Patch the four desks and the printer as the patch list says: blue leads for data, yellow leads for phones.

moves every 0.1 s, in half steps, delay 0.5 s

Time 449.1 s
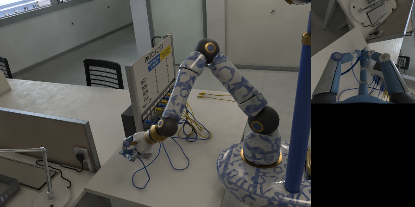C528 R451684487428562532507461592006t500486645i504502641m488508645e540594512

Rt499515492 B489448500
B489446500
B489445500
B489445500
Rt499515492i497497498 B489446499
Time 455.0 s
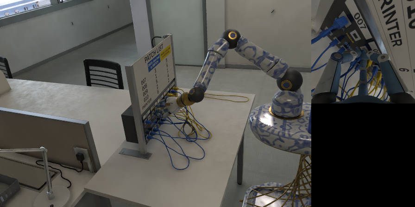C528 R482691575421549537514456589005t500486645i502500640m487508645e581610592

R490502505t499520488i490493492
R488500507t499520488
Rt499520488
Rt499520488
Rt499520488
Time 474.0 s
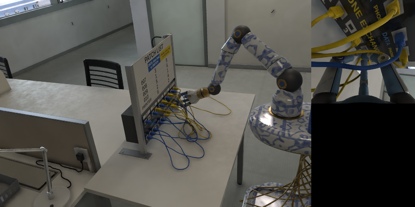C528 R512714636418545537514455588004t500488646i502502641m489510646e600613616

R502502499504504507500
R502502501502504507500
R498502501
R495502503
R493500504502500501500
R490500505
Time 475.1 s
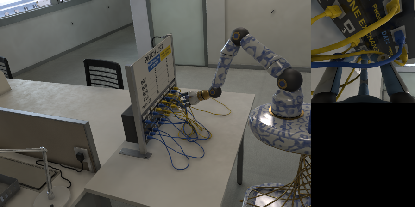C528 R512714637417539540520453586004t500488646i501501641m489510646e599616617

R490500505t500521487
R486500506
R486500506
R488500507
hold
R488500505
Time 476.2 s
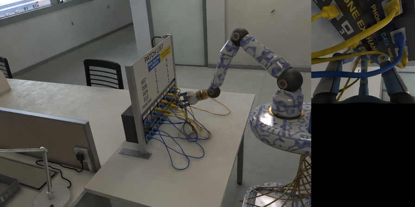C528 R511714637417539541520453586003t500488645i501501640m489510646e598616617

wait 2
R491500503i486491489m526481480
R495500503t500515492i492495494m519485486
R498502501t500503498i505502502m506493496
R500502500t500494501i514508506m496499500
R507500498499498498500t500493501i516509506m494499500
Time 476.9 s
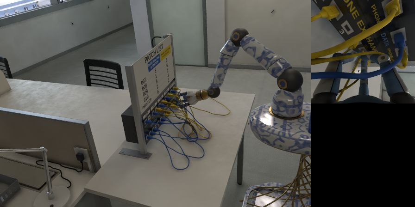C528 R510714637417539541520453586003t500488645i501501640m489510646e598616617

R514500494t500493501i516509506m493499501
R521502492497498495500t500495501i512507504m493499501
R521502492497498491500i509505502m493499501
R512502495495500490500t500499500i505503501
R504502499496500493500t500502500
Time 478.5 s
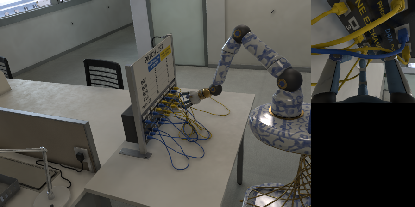C528 R515715636420546538515455588024t500481647i518511648m482509647e600612616

Rt500500499i499499500m502499500
R498500501t500499501
R495500503t500498501m501499501
R491500503i503502502
R488500505i504503502m502499500
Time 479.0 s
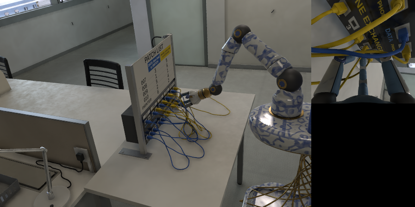C528 R515715636420547538515455588008t500489647i511506647m489506647e601612616

R488500505i506504503
R488500507i508505504
R486500506i510506506m503499499
R486500506t500501500i511507507m503499498
R483500507i513508508
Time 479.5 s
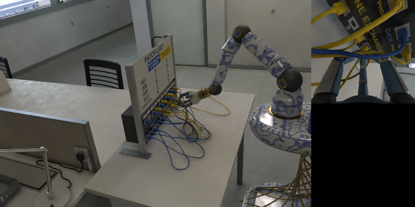C528 R514715636420547537515455588004t500488647i505503644m490506647e600612616

Rt500502499i515509508
Ri517510509m505499497
Ri519511510
Rt500503499i520512510
Ri522513511m505498498
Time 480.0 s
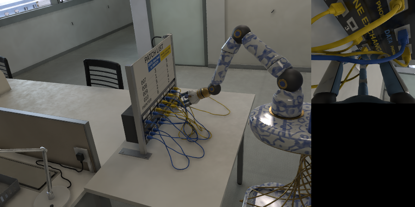C528 R513715636420547537515455588003t500488647i503501642m489506648e600613616

Ri524514511m505498498
Ri525515512
R483502507t500503499i527516512m505497498
Ri528517512m505497498
R483502507i528516511m504497498
Ri529517511
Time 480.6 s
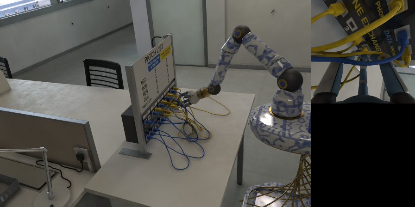C528 R513715637420547537515455588002t500488647i502501642m489507647e600613616

Rt500503498i531518511
Ri532519511m503496498
Ri533519511
Ri535520511
R486500506t500498499i540523510m499498499
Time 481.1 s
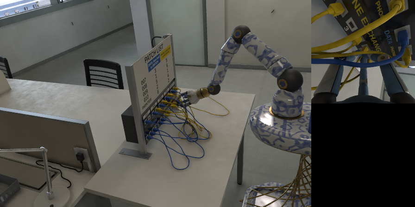C528 R513715637420547537515455588002t500489647i504502644m491506646e600613616

R491500503t500491498i547527507m493502498
R496500501t500485498i553531504m487505498
R496498501t500487500m485506499
R502502499t500494501i524515496m487507500
R504498499t500497502i514509498m489505501
R506496500t500499502i506504499m491504502
R514486496499500498500i499500500
R526474489497500495500i493496500m494503502
R539460482496500493500i488493500m496503502
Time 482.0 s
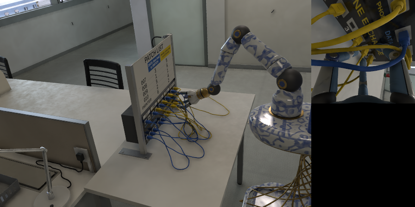C528 R513715636420547537515455588043t500477645i539522650m483509644e600613616

R551446476495500490500t500501500i486492499m499502502
R566430470493500489500i486491498m505499501
R578430484493504488500i487492498m506498500
R584452519495512488500i490494498m506497500
R579482557494520492500
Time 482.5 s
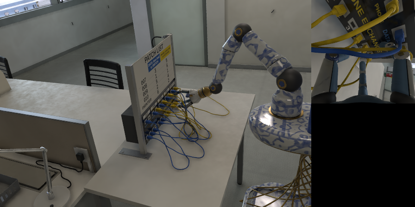C528 R516712635420548537514455588055t500474647i544526649m474513645e602609614

R567508591497524497500
R556526607498526499500i499499500
R550534611500528500500
R550536611502528501500
R551534609504528501500
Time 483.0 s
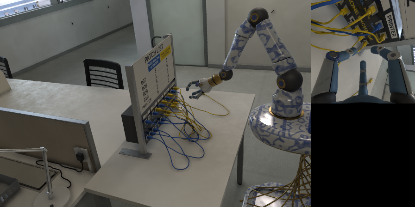C528 R535697632427557537513458590038t500475647i524514647m477513647e617589601

R551534609502528501500
R549538609502528501500
R539546599500526500500
R523560578498518499500
R507566552497510497500
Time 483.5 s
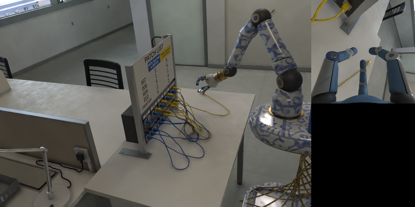C528 R550703660438559552534460585034t500475647i522512647m479512647e622594610

R498556529495504494500
R495540511495502496500
R497518503
R498504499
hold
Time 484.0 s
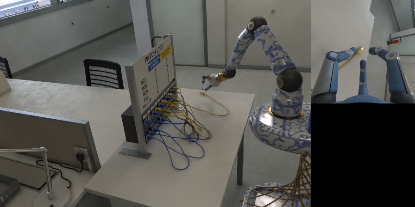C528 R561716687451559565552460575034t500475647i522512647m479512647e622607622

hold
R491512531501504498500t500501500i499499500m501500500
R485526556501506498500
R488534547
R497532524500502500500
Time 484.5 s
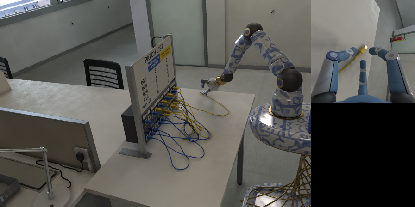C528 R561725691454562564553461575034t500475647i522512647m479512647e619614626

R499524510
R497516503
R500508500
Rt500499500
Rm500499500
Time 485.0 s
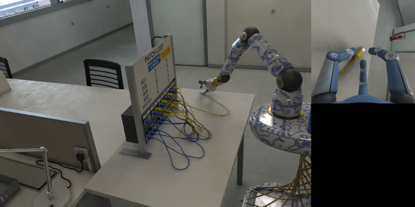C528 R559730699456562565554461574032t500476647i521512647m479512647e616620629

hold
Rt500501501i497499500m502497500
R500508500t500507501i492496500m507495500
R500510500t500511501i489494500m510493500
R500510500t500504499i493496497m507495497
Rt500510494i483490490m516489490
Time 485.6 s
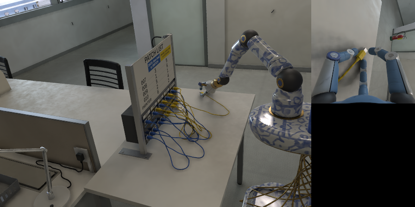C528 R558733701456562566555461574030t500478646i521512647m480512647e616624631

R502508501t500517489i477487482m525482480
Rt500518489i479488484m525482480
Ri484491488m524481480
R501506498i486492490
Rt500518489i487493491
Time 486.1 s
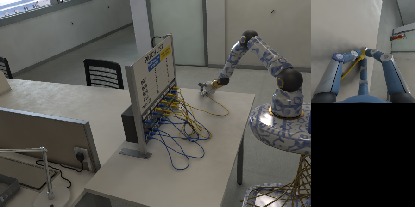C528 R558734701456561566555461574013t500486646i511506645m487510647e615625631

Ri488493492m523481480
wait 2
R501502498i488493493m523480480
R501494498
R500478500
R500464500i490494493m523479479
R500460500t500513493i496498498m517482486
R500464500t500512493i498499499m516483486
R500478500
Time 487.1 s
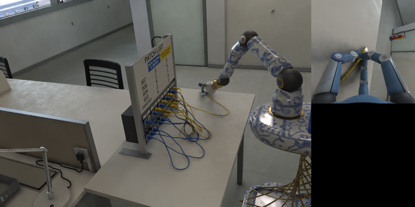C528 R558734701456561566555460573005t500487645i503502639m489509646e615625631

Rt500515491i495498497m518481484
Rt500513493i498499499m515482487
hold
hold
R499484496504500501500
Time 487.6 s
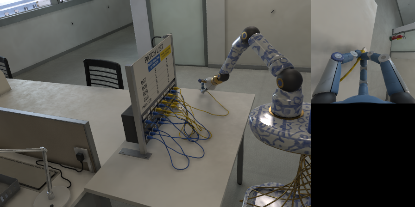C528 R559726701457562565555461574005t500486645i502501640m488508646e616618628

R498468487509500505500
R496450472512496508500t499514492i499500500m515482486
R492440456512492508500
R488436429507486504500t499515492i498499500m517481485
R482440407502482501500t499518490i496497498m519480483
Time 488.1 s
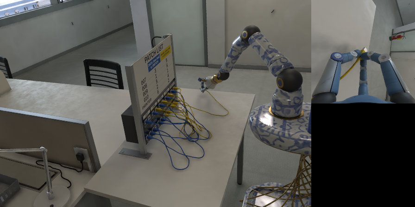C528 R558725701457562565555461574005t500486645i503501640m488508646e616618628

R481442396498478499500t499520488i493496495m522478480
R480444394497476497500t499521487i492495494m523478478
R478444391497476497500t499521487
R478444391498476499500t499521487i493495495
R478448393500476500500
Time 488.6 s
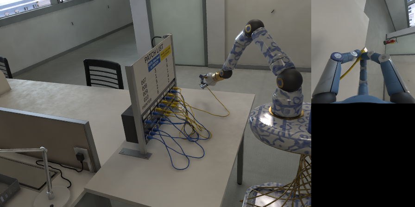C528 R557711690450554568553457573005t500486645i503502640m488508646e620607622

R474452392500478500500
R464464389498482499500t499521487i494496496m523477478
R453476386497486497500
R446488388497490497500
R444494389497494497500t499515492i502500502m517479484
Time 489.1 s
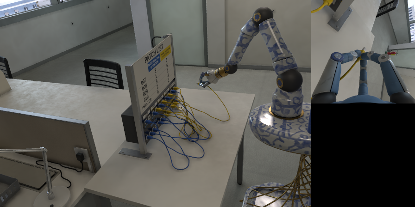C528 R551696661438555555536457583004t500486645i502501640m488508645e624590606

R443496391499496498500t499513493i504501503m515480486
R444496389498494499500t499515492
R444496387498494499500t499516491i493497494m516482485
R444496389498494499500t499510496i498500498m511488492
R444496389498494499500e464508474
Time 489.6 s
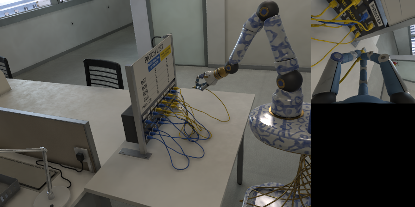C528 R541687631431556545523458588004t500486645i502501640m489508645e622581589

R444496389500494500500t499512494i502501501m512485490
R444496389499494502500t499514492i499499499m514484488
R444496389t499515491i497498498m515483487
R445494390499496502500t499510495i504502502m509487493
R442496393499494502500t499511494i501500501m511485491
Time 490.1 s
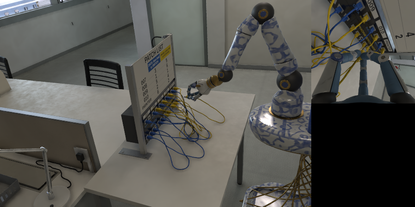C528 R526686601430558542518458589004t500486645i502501640m488508645e612580577

R430504408499494502500t499514493i497499499m513483489
R416512431501496502500t499510495i498499499m510487492
R416520473503496505500t499511494i498499498m511486491e435552501
R422526510502498507500t499513493i499499499m512484490e445552515
R438524527t499515492i496498497m514482488
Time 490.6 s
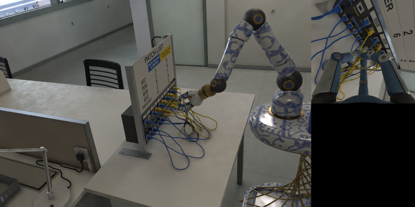C528 R509685568427557538515458590006t500486645i504502640m489508645e597586567

R453518524501498504500t499517490i494496495m517481485
R470510518t499519489i491495494m519480483
R479506513501498502500t499518490i494496496m518480485
Rt499515492i498499499m514482488
R498500501t499515492
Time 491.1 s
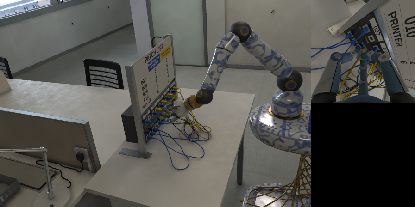C528 R490690557425555538514457589005t500486645i503501640m489508645e584596566

Rt499515492
Rt499515491i499499499
hold
R502500501500502500500
hold
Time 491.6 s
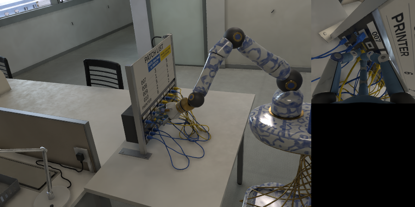C528 R482693561424553537514457589004t500486645i501500639m489508645e579601568

hold
R491494510503500505500
R482492518504502507500
R483494516t499515491i500499500m514481487
R488498507t499515491
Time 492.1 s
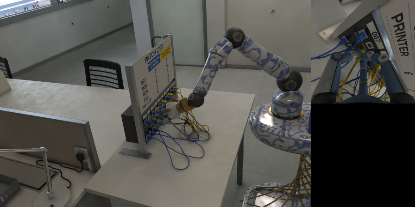C528 R482693561424553538514457589004t500486645i502501639m489508645e579602568

R491498503t499516491
R490498505
R492500506
R493500504
Rt499517491i499498499m515480486
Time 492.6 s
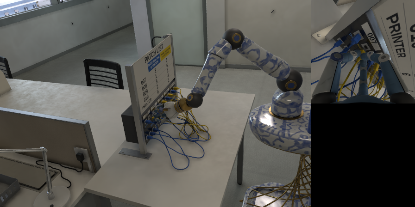C528 R479691563423550539516456588004t500486645i502501639m488508645e578603568

Rt499519489i496497497m518479483
Rt499521488i494495496m520478481
Rt499522487i493495495m522477480
Rt499521487
R493500504t499520488
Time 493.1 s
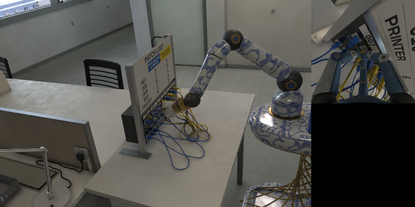C528 R477691564423550539516456588004t500486644i502500639m488508645e577604568

R488500507
R486500506
R485500508
R489502507t499520489m521478481
hold
R493500504t499520489i494495496m521478480
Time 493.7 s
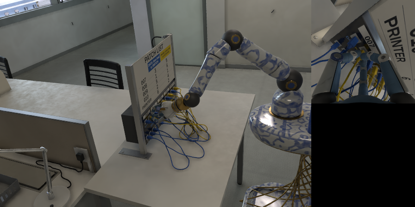C528 R476691565423550539516456588004t500486644i501500639m488508645e577604569

R490500505t499520488m522477480
R489502507
Rt499520488i495496496m521478481
R490502505
hold
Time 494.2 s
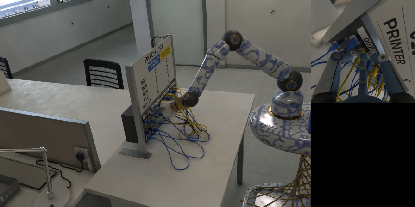C528 R475691565423550539516456588004t500486645i501500639m488507645e577605569

hold
R493502504t499511495i498498498m512489492
R497502503t500499500i499500500m501500500
R499502502i501500500m499500500
R500500500t500499500i502501500m499500500
R502500499t500499500m498500500
R507500498t500498500i503502501m498500500
R514498494501500498500t500489500i514508504m491504500
